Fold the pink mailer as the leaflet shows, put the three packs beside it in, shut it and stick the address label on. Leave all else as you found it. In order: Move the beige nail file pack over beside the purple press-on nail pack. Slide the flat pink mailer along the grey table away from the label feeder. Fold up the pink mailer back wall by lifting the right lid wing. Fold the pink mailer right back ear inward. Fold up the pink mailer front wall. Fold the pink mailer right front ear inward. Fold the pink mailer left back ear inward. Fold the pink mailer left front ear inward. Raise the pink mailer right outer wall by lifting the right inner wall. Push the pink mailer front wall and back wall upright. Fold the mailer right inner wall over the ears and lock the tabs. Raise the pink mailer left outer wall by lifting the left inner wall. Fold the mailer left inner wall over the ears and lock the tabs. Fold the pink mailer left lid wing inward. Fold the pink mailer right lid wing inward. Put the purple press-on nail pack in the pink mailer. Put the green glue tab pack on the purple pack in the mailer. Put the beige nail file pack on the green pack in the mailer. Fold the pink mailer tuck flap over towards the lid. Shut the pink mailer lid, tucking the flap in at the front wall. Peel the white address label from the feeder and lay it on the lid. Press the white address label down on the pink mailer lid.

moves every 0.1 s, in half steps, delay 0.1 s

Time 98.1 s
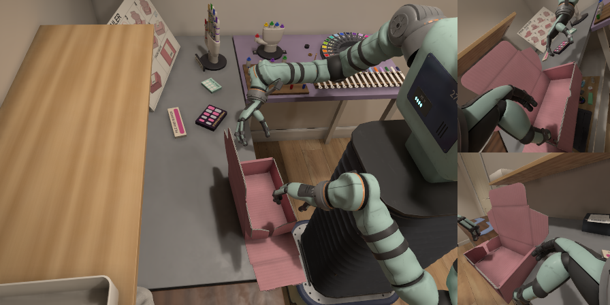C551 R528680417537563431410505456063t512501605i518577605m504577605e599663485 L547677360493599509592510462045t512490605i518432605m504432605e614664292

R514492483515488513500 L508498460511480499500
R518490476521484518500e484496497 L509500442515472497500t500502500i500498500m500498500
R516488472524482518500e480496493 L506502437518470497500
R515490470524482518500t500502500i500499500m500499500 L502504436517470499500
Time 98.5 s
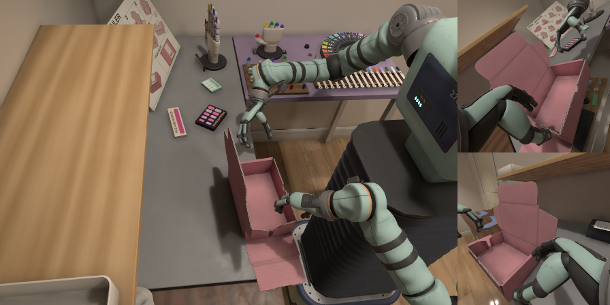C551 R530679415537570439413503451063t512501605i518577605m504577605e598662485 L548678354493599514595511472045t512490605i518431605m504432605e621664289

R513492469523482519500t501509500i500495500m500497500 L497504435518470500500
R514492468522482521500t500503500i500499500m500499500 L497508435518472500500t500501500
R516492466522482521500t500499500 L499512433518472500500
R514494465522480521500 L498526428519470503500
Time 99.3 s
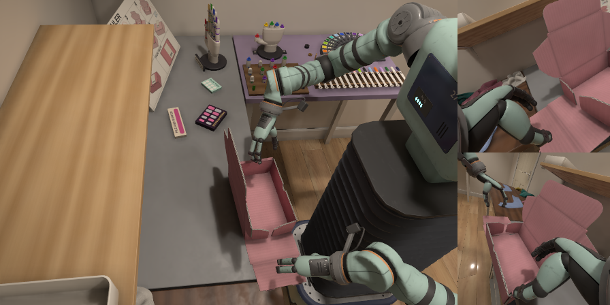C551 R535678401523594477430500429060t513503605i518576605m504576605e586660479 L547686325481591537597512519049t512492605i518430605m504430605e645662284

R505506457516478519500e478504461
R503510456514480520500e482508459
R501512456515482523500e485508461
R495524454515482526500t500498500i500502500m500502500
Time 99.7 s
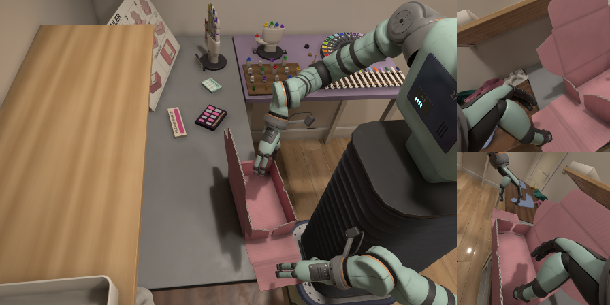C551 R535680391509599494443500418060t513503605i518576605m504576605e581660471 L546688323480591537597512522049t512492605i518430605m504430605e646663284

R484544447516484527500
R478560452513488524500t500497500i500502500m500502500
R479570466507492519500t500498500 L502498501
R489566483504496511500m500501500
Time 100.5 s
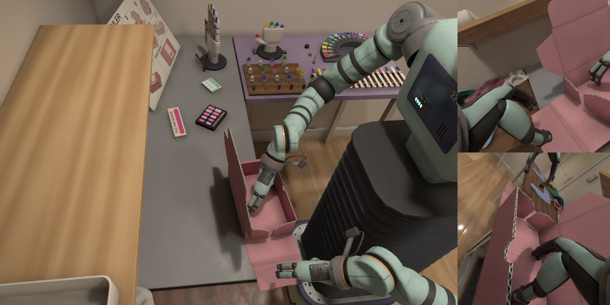C551 R529702378485599508455500411066t512500605i517578605m504578605e582665459 L546688323480591537597512522049t512492605i518430605m504430605e646663284

hold
Rt501500500
Ri502501500
hold
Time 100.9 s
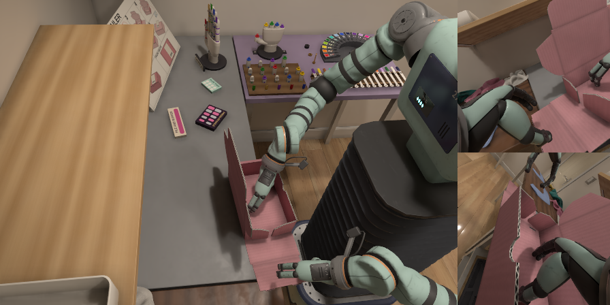C551 R530703378484598507455499411066t511500604i516578605m504578605e582665459 L547688323480591537597513522049t512492605i518430605m504430605e646663284

Rt502501500i503501500
Ri503501500
Rt502501500 L496498502
Rt502501500
hold
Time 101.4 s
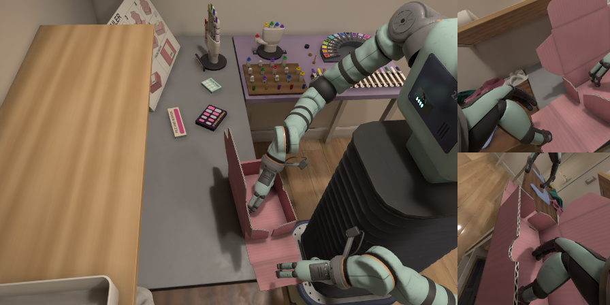C551 R529703378484598507455499411066t512500604i517578605m504578605e582665459 L546688323480591537597513522049t512492605i518430605m504430605e645663284

hold
Ri503501500 L510516472509494505500t500503500i500497500m500496500
R500514503t502501501i503501501 L521534444516488509500m500497500
L520542446517486511500t500506500i500495500m500494500
L514546459514484512500t500502500i500498500m500498500
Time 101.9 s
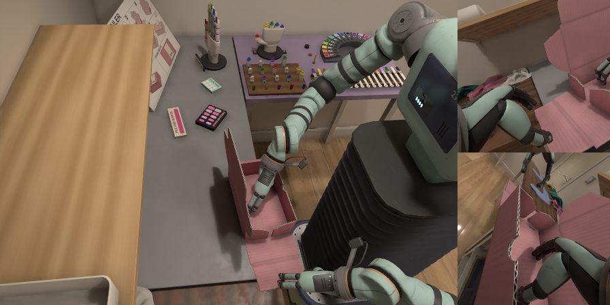C551 R529703378484598507455499411066t513500604i518578605m504578605e582665459 L548690319477588541596514526052t512493605i518428605m504428605e652661283

Ri503502500 L505550475511482512500t500505500i500495500m500495500
Rt502502500 L499552492510482513500
Rt502501500i502503500 L494536508505488510500
Rt501506500i501498500m500498500 L490516518502494504500
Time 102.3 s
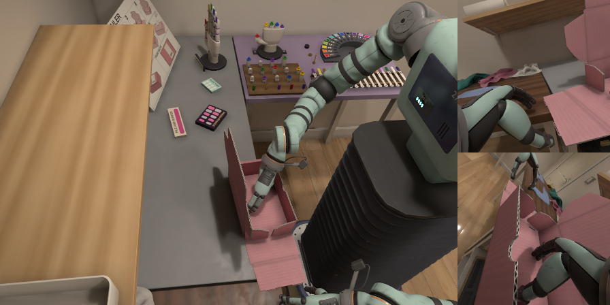C551 R529703378484598507455498411066t512500605i517578606m504578605e582665459 L550702311462580546589520541063t512498605i518423605m504423605e659664290

Rt501511501i500495500m500497500 L488504524
Rt501509501 L487496528503500497500
Rt501507500i501496500m500499500 L485478521505502491500m499501501
Rt501506500m500501500 L484458516509506486500t503498500i500502500m499503501
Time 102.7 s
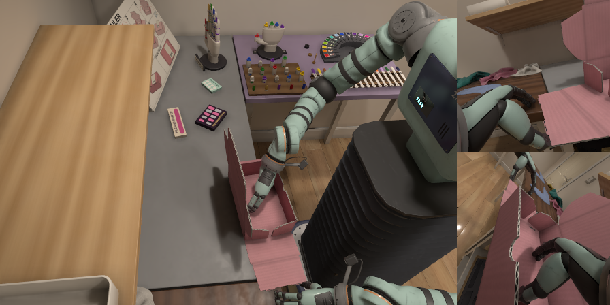C551 R530703378484598507455499411064t512500604i516578605m504576605e582665459 L548704316459579546588520543065t510499604i518422605m504421605e658668297

Rt501504500i501498500 L486448520508514481500t504494501i500505501
Rt501503501i501499501 L485448527504524480500t504484501i500512501m500505500
Rt501501501m500501500 L492456525499532486500t503475499i500517500m500508499
L500464521496534492500t503475497i500516499m501509499
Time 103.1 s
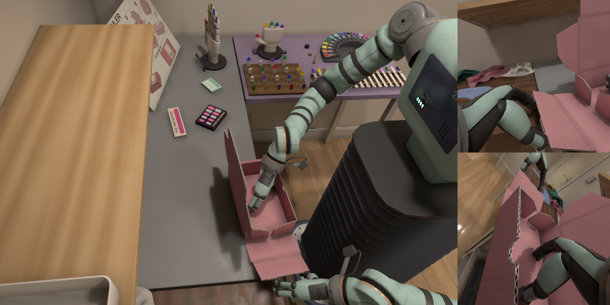C551 R529703377484598507455499411063t511502604i516577605m504577605e582665459 L545695320474581553594507534058t511495605i517426606m503424606e650664287

Ri502500500m500501500 L506472518497536495500t502482496i500512498m500509499
Rt502500500 L509478518495538496500t500511500i501494500m500502500
Ri502501500 L504480517493536499500t499520502i501485501m500496501e464462462
L498482514492534501500t499513502i501491501m500501501e464470472
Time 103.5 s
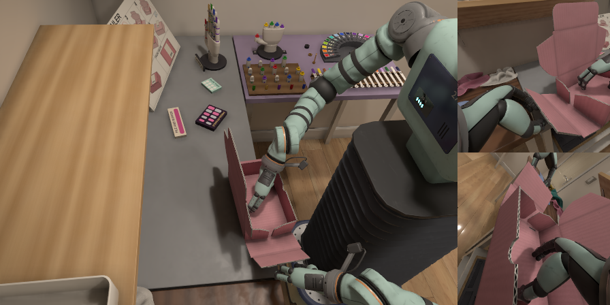C551 R529703377484598507455499411063t511502605i516577605m504577605e582665459 L547689324493583555600504508024t514474603i517440605m503434605e642655274

L494484513489534504500t499508500i501491499m500498500
L491486514487532510500t500501500i501498499m500502500
L490488512488530514500
L488488511489530517500t500498500i500502500m500503500
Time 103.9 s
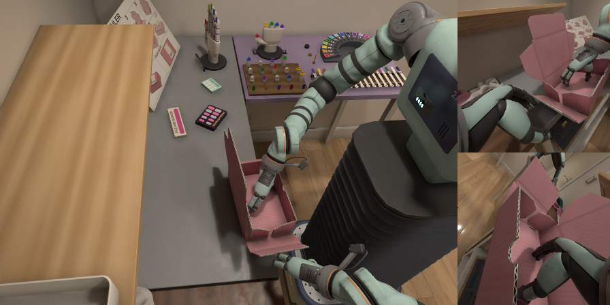C551 R529703377484598507455499411063t511502605i516577605m504578605e582665459 L547686326502587549599506485046t513489604i518428605m503432605e634649269

L489490509489528522500i500505501
L491492511491528523500t500496500i500506501m500503500
L490492512492528522500t500497500i500505500
L488492514492528522500t500496500i500505500m500503500
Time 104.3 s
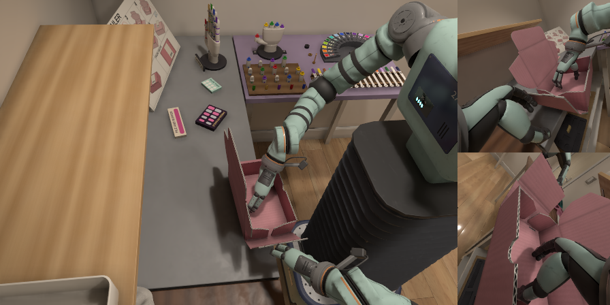C551 R529703377484598507455499411063t512502605i516577605m504578605e582665459 L545685328499591541591518462043t513488604i518431605m503434605e631647268

L490494515493528523500t500498500i500502500m500501500
L490496515493528523500t500490498i500507499m500504499
L490494515495528525500t501481495i500512497m500507498e493518515
L491496516498526524500t502472491i500518495m500511497
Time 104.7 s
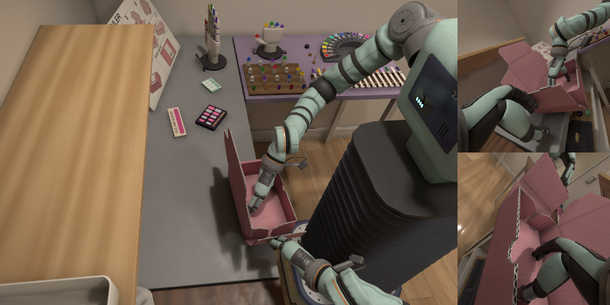C551 R529703377484598507455499411063t512502605i516577605m504578605e582665459 L542684331490592537574532441033t513483604i517437605m503437605e627648269

L491496516499526526500t502480493
L490498518501526524500t499512504i500493503m500497502
L490498518503524524500t498520507m500493503
L491498516505522522500i500490503m500492503
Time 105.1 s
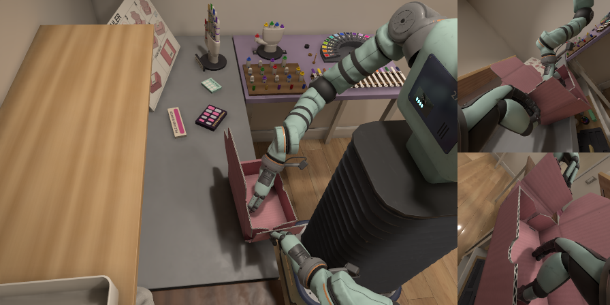C551 R529703377484598507455499411063t512502605i516577605m504578605e582665459 L540683334482590539556542429000t514461598i518452602m503447602e626653274

L494498510502514513500m500495501
Lt500503500m500496501
hold
L499498502500500500500
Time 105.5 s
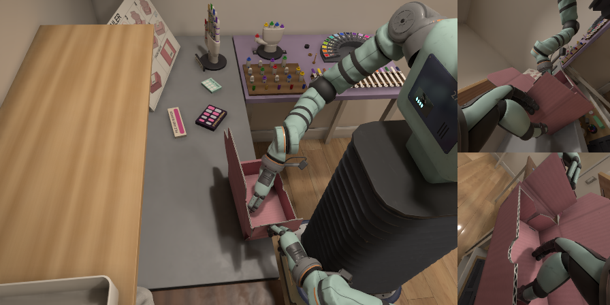C551 R529703377484598507455499411063t512502605i517577605m504578605e582665459 L538683336476586545540551424028t512480605i518441605m503439606e624656277

Lm500499500
hold
L499500502500502500500
L496502507504514508500m501500500
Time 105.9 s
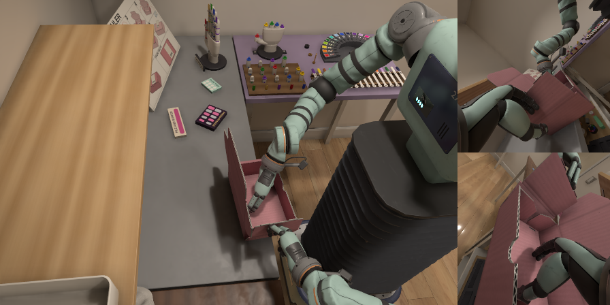C551 R529703377484598507455499411063t512502605i516577605m504578605e582665459 L538683336476586545540551424028t512481604i518441605m503439606e624656277

L491504516510524516500
L489506519509522518500m500501500
L489504522507514516500
L490500531501504514500
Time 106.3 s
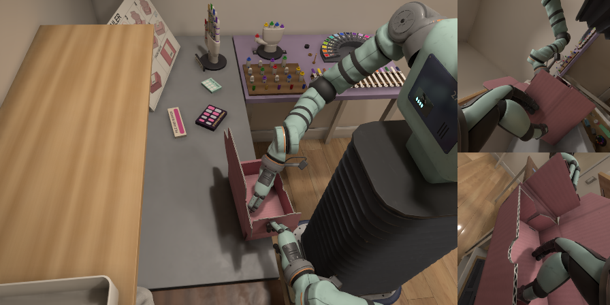C551 R529703377484598507455499411063t512502605i517577605m504578605e582665459 L536684340474580553523559422028t512481604i518441605m504440606e621659281

L490498536492494512500m500500499
L492500538490490512500m500500499
L492504535490490512500
L493514530490488512500i500496501
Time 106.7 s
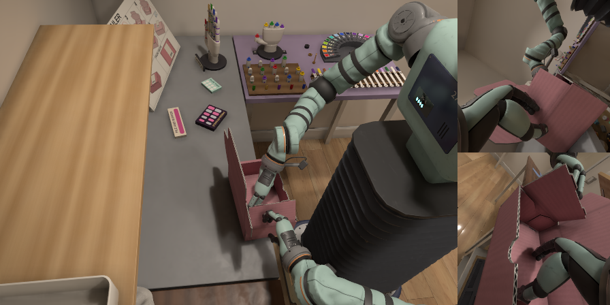C551 R529703377484598507455499411063t512502605i516577605m504578605e582665459 L534685347464579549519558421026t512481604i517444604m504440605e621662286

L492522525490488515500
L492526519488490514500i500493501
L491526514483490511500i501494501
L491524508474492506500
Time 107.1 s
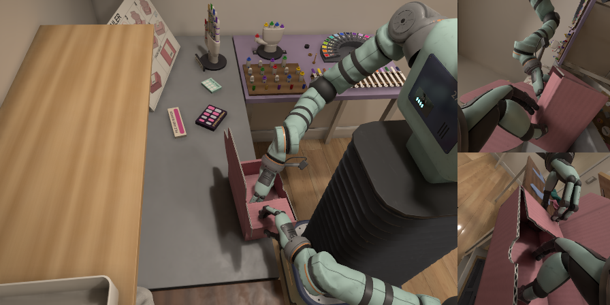C551 R529703377484598507455499411063t511502605i516577605m504578605e582665459 L532688351453579540520554418028t512481604i517441605m504440605e623666291

L489518507466492506500
L490518505464492509500i500502500
L492518506464494509500t501496499i500503499
L495522506465494507500t501493499i499506499m500502500
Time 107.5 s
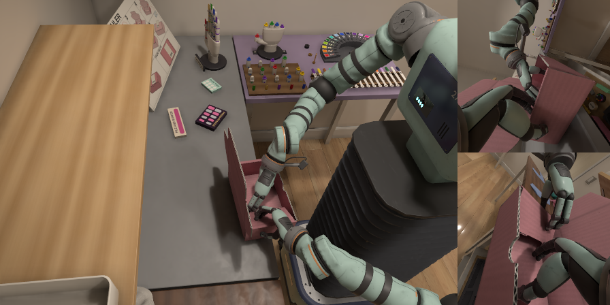C551 R529703378484598507455499411063t512502605i516578605m504577605e582665459 L530693351446582519522536409030t512481604i518436606m504440605e623667292

L496524502467494508500t501493499
L496524499471496507500t501493499e505514528
L495520496476498503500t501493499i500505500e502510523
L497512497486500501500t501493498i500505499m500502499e501506514
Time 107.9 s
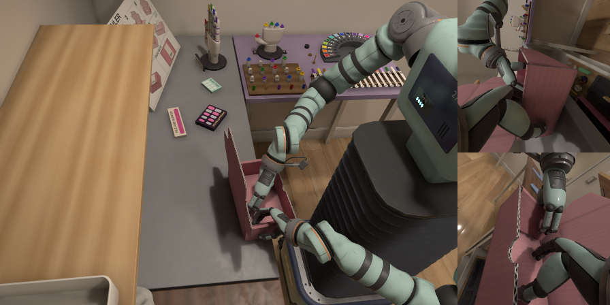C551 R529703378484598507455499411063t512502605i517578605m504578605e582665459 L529698351440580495524512404024t512477604i517440605m504441605e623669297

L498506499492500501500t501492498i500506499m500504499e500504506
L500502497t501491498i500506499
L500502497497500500500t501491498i500507499
Lt501490498
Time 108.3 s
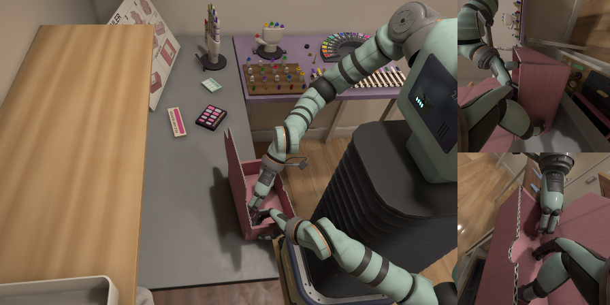C551 R529703378484598507455499411063t512502605i516578605m504578605e582665459 L529699351439579491524507403020t512475603i517441605m503443604e623670299

L500500497498500499500t501489497i500510498m500504499
L500500497498500499500t501488497m500505499
Lt501487496i500512497m500506499
L500500497498500499500t501486496i500512497
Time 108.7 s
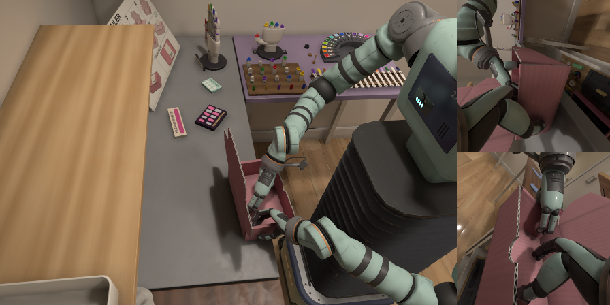C551 R529703378484598507455499411063t512502605i517578605m504578605e582665458 L529699350439578490524506403018t513473604i517442605m503443605e623670299

hold
Lt501485495i500513497m500506498
Lt501484494i500514496m500507497
Lt501483493
Lt502482493i500515495
Lt502481492m501507497
hold
Lt502479491i499516495m501508497
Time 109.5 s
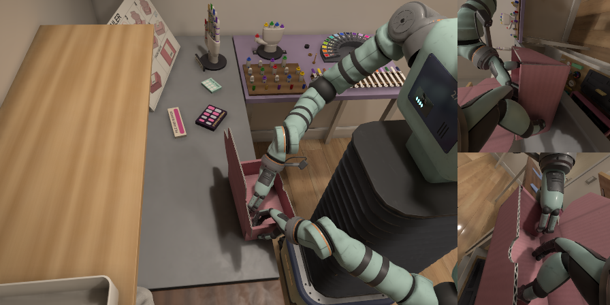C551 R529703378484598507455499411063t512502605i517578605m504578605e582665458 L529698350439579489524506403017t513473604i518443605m503444604e623670299

hold
Lt502477490i499518494m500509497
L500496497500500497500
L500492497501500496500
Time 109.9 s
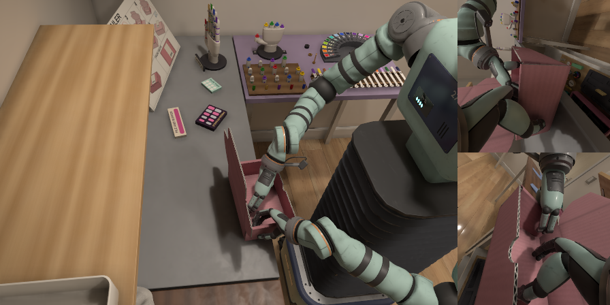C551 R529703378484598507455499411063t512502605i517578605m504578605e582665458 L529698350439579489524506403016t513472603i517443605m504444605e623670298

L498490499501500496500
L500488500501500496500
Lt501476490i500519494m500511496
hold
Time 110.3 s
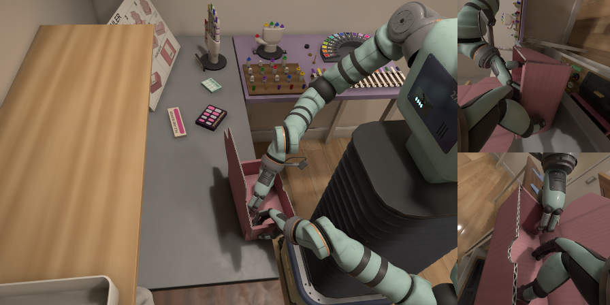C551 R529703377484598507455499411063t512501605i517577605m504578605e582665459 L529698350442581490524505403012t514471603i517447604m504447604e622670298

Lt501475489i500514495
Lt500476489m500507497
Lt500476488
Li500510496m500507497
Lt500475488i500511496m501508497
hold
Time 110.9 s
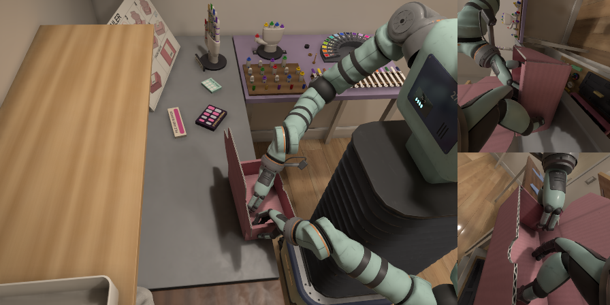C551 R529703377484598507455499411063t512501605i517577605m504578605e582665459 L529698349442581490524505403004t514468603i518452603m503451603e622669298

L502492504
hold
Lt499478490i498508497m499507497
L502494504497500503500t498483493i499505498m499505498
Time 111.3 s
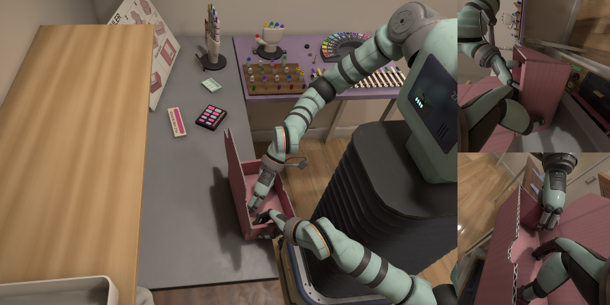C551 R529703377484598507455499411063t512501605i517577605m504578605e582665459 L529698349442581490524505403004t514468603i519452604m504451604e622669298

L502496504496500505500t498488496i499503499m500504499
L502498504498500506500t499496499i501501500m501501500
L500500503498500506500t501500500i501500500m501500500
L500504503498500506500t500500499i501499500m501499500
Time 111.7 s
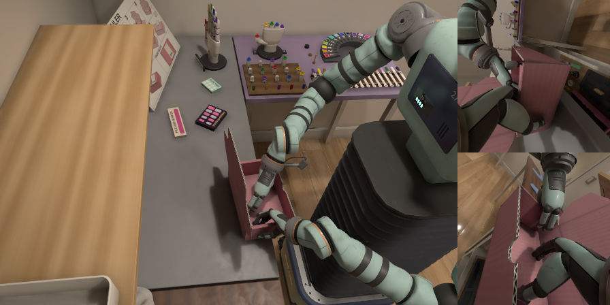C551 R529703377484598507455499411063t512502605i517577605m504578605e582665459 L529698349440579488524504403005t513469604i518452604m504451604e623670298

L500506503t500500499m500498499
L502508501497500503500
L500510500499500504500i500499500m500499500
L499510502499500504500m500501500
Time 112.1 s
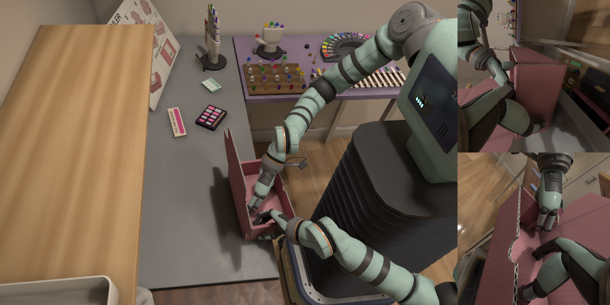C551 R529703377484598507455499411063t512502605i516577605m504578605e582665459 L529699350437576487524504403009t513472604i519451604m504449604e624670299

L500508500
L500508500499500502500i500501500
L500508500
L500508500499500502500t501498499
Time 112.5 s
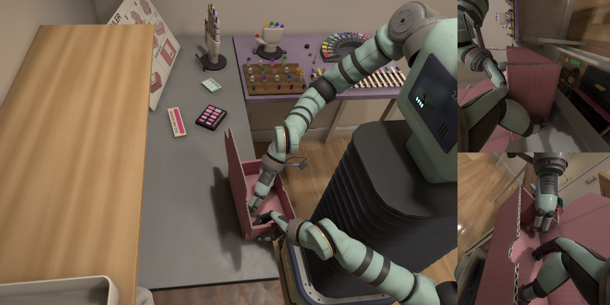C551 R529703378484598507455499411063t512502605i516577605m504578605e582665459 L529701350435575487524504403009t513472604i519450604m504450604e625671299

Lt502497499
hold
hold
L500504500499500504500t502500499i500498500m500497500
L503500500i500497500
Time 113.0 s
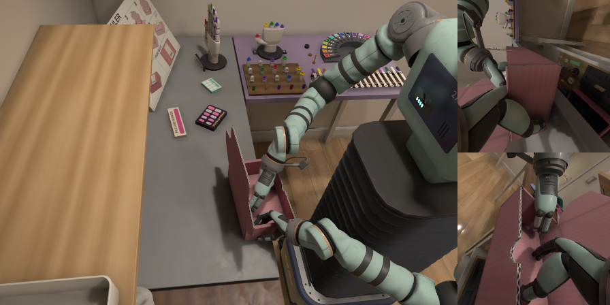C551 R529703378484598507455499411063t512502605i516578605m504578605e582665459 L529701350436575487524504403009t513472604i519451604m504450604e625671299

L507494501t501505500i500493500m500494501
L513484503t500505501i499495501
L529460506t499508501i499493501m499493501e526504506
L540438508t499505501m499496501
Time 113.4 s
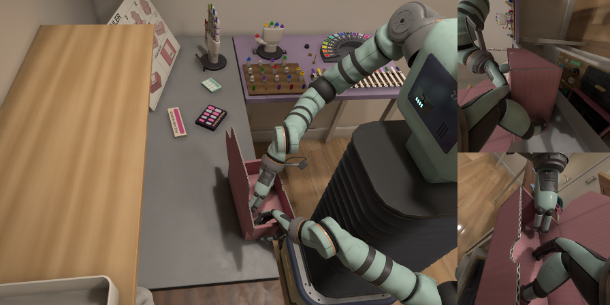C551 R529703377484598507455499411063t512502605i516577605m504578605e582665459 L531699350435575487524504403018t514476603i519445604m504445604e627671299

L535440506498500499500t499504501i500496501m499496501
L520454501498500496500i500497500
L507466498496500489500
L497476497496500481500
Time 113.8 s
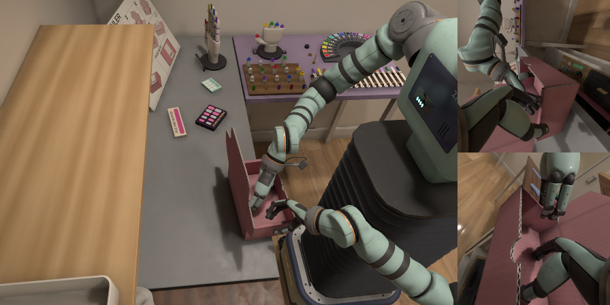C551 R529703378484598507455499411063t512502605i516578605m504578605e582665458 L538687351435575486524503403029t513481605i518440606m503440605e630671299

L493482496495500472500
L493484496493498468500
L492486494494498464500e433482499
L492488494497498463500
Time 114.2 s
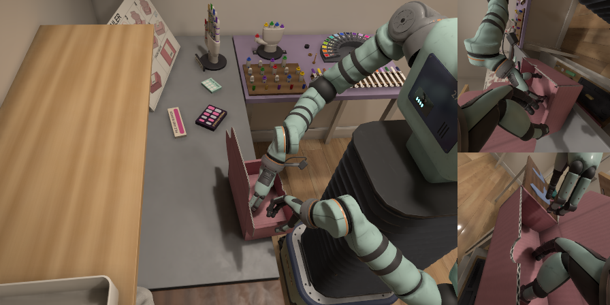C551 R529703377484598507455499411063t512502605i516577605m504578605e582665459 L538684350451585482525494403030t513482605i518439605m503440605e618668297

L494492495500496466500
L494496492503496466500
L496500489506496465500
L498502487508496465500
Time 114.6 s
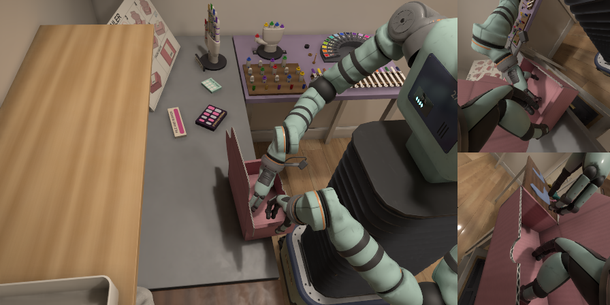C551 R529703378484598507455499411063t512502605i516577605m504578605e582665459 L537683349476595481524487404030t513482605i518439605m503440605e606663296

L498506490508496472500
L498510493504496480500
L500514497503498487500
L500518500502500494500
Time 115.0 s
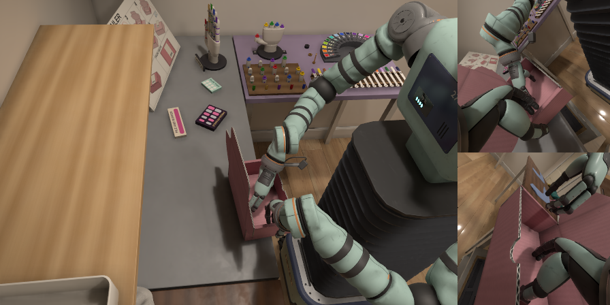C551 R529703377484598507455499411063t512502605i516577605m504578605e582665459 L537684346498599485524486404030t513482605i518439605m503440605e600659294

L499518502500500497500
L500520500500500497500e505510512
L500520497
Li500496502m500497501
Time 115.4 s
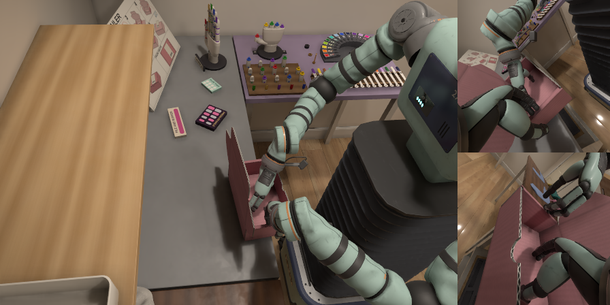C551 R529703378484598507455499411063t512503605i516578605m504578605e582665458 L537686347501599488524488404027t513482605i518443604m503442604e600659295

Li500495502m500496501
Li500494503m500495502
Li500493503
Lm500495502
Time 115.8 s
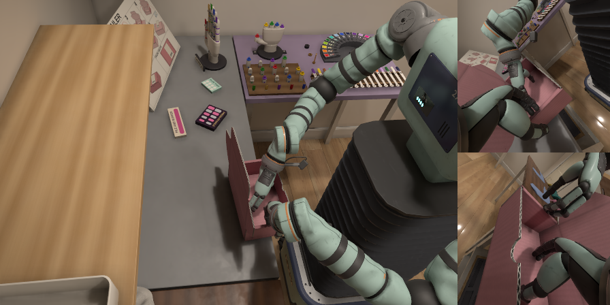C551 R529703378484598507455499411063t511503605i516578605m504578605e582665458 L537686347501599488524488404027t513482605i518443604m503441604e600659296

L501516493i500491502
L500500494
L500482494496498499500t499501500i500490501m500496501
L501476493498494499500t499502500i501491500m500497500
